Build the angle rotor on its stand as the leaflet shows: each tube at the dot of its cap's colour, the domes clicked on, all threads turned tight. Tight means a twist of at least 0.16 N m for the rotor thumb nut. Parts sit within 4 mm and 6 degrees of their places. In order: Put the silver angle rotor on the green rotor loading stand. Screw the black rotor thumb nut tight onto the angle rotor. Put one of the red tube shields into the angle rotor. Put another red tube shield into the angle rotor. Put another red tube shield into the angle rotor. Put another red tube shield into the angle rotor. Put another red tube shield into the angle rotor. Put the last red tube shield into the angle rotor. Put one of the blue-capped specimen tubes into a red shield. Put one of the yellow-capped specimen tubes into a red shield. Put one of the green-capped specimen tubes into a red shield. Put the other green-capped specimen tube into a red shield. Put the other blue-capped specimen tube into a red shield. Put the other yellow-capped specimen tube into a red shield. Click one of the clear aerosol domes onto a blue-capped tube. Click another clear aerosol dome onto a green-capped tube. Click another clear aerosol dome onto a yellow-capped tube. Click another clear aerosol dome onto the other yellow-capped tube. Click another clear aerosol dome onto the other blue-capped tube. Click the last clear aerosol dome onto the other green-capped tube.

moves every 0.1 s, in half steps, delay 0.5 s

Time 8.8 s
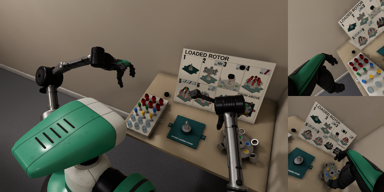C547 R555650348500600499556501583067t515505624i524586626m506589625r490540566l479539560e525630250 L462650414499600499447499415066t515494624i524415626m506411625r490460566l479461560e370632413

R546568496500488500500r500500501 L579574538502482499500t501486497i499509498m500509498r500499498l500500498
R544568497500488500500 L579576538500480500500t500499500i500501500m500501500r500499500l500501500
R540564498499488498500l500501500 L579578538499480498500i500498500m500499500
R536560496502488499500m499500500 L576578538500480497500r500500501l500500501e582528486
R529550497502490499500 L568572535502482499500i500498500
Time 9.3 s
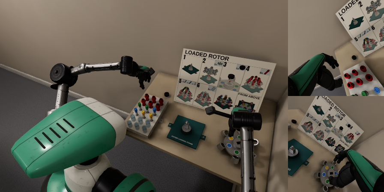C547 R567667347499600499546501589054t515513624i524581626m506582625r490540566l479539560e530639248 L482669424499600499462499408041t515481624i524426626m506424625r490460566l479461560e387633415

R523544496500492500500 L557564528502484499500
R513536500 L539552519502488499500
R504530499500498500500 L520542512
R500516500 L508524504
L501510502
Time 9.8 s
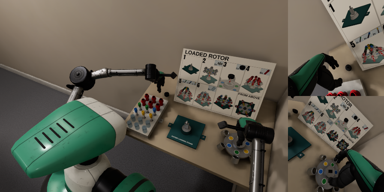C547 R577684346500600499537501593056t515511624i524582626m506583625r490540567l479539560e532646249 L501689434499600499477499403038t515480624i524427625m506426625r490459566l479461560e407640414

hold
L497500500500498500500
L499498498
hold
hold
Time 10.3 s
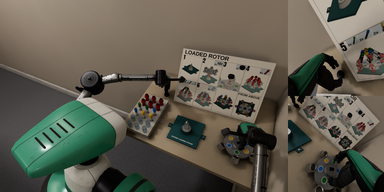C547 R579691346500600499534501594056t515511624i524582626m506583625r490540567l479539560e533648249 L508700437499600499484499401038t515480624i524427625m506426625r490459566l479461560e418647411

hold
hold
R500508500
R503518500
R503528500500498500500
R503528500t500503500i500497500m500497500
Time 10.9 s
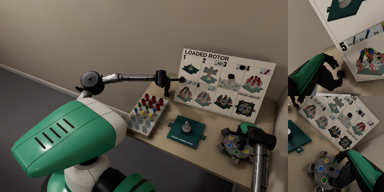C547 R579691346500600499534501594056t515511624i524582626m506583625r490540567l479539560e533648249 L508700437499600500485499401038t515480624i524427625m506426625r490459566l479461560e418647411

R500522500t500505500i500495500m500495500
R499516498t500505500i500495500m500495500
Rt500504500i500495500m500495500
Rt500504500i500494500m500495500
Rt500504500i500499500m501500500
Rt500500499i500499500m500499500
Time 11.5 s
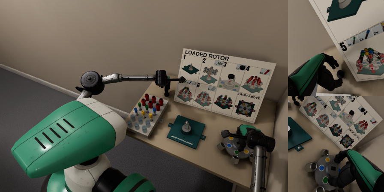C547 R580696346500600499533501594055t515512624i524582626m506582625r490540567l479539560e534649249 L508700437499600500485499401038t515480624i524427625m506426625r490459566l479461560e418647411

Rt501514498i499493499m500493498r500500498l500500499
Rt502527493i498485497m499486496r500500497l501500497
Rt503536488i498480495m499482494r500500497
Rr500500497l501500497
R500488500t504536488i498480495m500482494r500500497
R498478501r500500497l500500498
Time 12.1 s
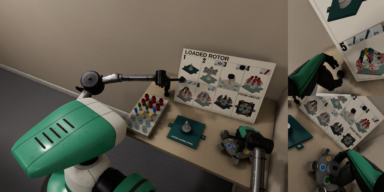C547 R580698346500600499533501594044t515518624i524577626m506576626r490540567l478539560e534650249 L508700437499600500485499401038t515480624i524427625m506426625r490459566l479461560e418647411

R491460505502504499500t503532490i498481496m500483495r500500497l500500498
R478446511502510499500t504536488i498480495m500482494r500500497l500501498
R454432523500516500500r500501497l500501498 L497498500
R432430533500522500500l500501498
R417436541500526500500i497480495l500501498
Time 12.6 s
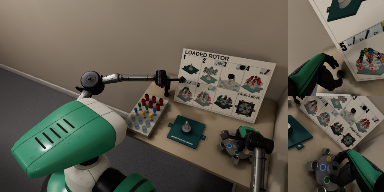C547 R580698346500600499533501594040t515520624i524575625m506574625r490540562l479539556e534650249 L508700437499600499485499401038t515480624i524427625m506426625r490459566l479461560e418647411

R410444541500526500500r499501499
R406450544500526500500
R403452546500526500500
R402458548500526500500r500501499
R402460548500526500500
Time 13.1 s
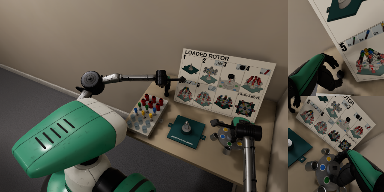C547 R570684351500600499545500589040t515520624i525575626m506574625r491541558l479541552e532644250 L508700438499600500485499401038t515480624i524427625m506426625r490459566l479461560e418647411

R403468547501526502500
R406476544501524502500e468442558
R423490536501520502500e479464554
R442502527500516500500e493484545
R466512515500510500500e504498530
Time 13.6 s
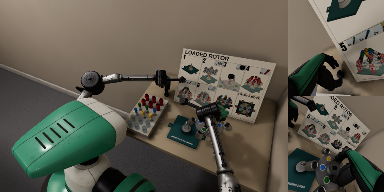C547 R547674362501600499564500577040t515520624i524575626m506574625r490542556l478541551e527628257 L508700438499600500485499401038t515480624i524427625m506426625r490459566l479461560e418647411

R482514507501506502500e508506516
R494508499e507506505
hold
hold
hold
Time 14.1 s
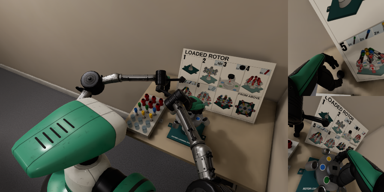C547 R528671372501600499576500564040t515520624i524575626m506574625r490542556l478541551e521615271 L508700438499600499485499401038t515480624i524427625m506426625r490459566l479461560e418647411

hold
hold
hold
hold
R499492498
